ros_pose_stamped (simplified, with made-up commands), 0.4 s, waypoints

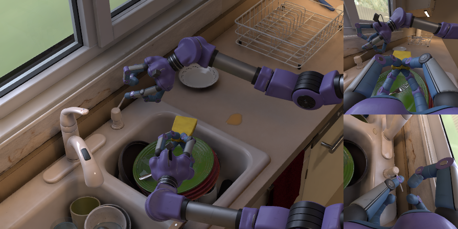R 940 -359 139, 78 32 -54, 42 -90 9, 14, tips 0 0 179, 34 0 132, 0 34 132, -34 0 132. L 734 -164 140, -2 -100 0, -71 1 70, 11, tips 0 17 173, 13 3 172, -1 -13 172, -14 -1 172. Camera 502 1104 1362, 15 -74 -66, -98 -17 -3
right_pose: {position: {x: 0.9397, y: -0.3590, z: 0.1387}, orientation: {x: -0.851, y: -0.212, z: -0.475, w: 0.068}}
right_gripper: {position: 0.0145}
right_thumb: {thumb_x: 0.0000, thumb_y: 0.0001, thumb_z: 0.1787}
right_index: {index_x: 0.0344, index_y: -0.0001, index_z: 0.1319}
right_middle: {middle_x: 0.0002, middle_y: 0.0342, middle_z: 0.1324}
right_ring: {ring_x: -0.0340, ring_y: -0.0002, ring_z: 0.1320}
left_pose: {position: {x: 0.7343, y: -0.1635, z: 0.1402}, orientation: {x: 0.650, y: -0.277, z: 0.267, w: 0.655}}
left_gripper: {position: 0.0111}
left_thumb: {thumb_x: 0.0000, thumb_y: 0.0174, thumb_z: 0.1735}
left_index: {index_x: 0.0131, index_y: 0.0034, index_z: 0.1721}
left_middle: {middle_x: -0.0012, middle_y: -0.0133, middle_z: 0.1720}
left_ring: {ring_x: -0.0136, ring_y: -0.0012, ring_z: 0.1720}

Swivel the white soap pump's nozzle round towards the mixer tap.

right_pose: {position: {x: 0.9801, y: -0.3749, z: 0.1184}, orientation: {x: -0.829, y: -0.230, z: -0.506, w: -0.055}}
right_gripper: {position: 0.0146}
right_thumb: {thumb_x: 0.0000, thumb_y: -0.0005, thumb_z: 0.1785}
right_index: {index_x: 0.0339, index_y: -0.0001, index_z: 0.1322}
right_middle: {middle_x: 0.0003, middle_y: 0.0345, middle_z: 0.1318}
right_ring: {ring_x: -0.0337, ring_y: -0.0004, ring_z: 0.1325}
left_pose: {position: {x: 0.7338, y: -0.1636, z: 0.1402}, orientation: {x: 0.650, y: -0.278, z: 0.267, w: 0.655}}
left_gripper: {position: 0.0000}
left_thumb: {thumb_x: 0.0000, thumb_y: -0.0012, thumb_z: 0.1611}
left_index: {index_x: -0.0143, index_y: 0.0000, index_z: 0.1514}
left_middle: {middle_x: 0.0002, middle_y: 0.0141, middle_z: 0.1519}
left_ring: {ring_x: 0.0135, ring_y: -0.0004, ring_z: 0.1520}
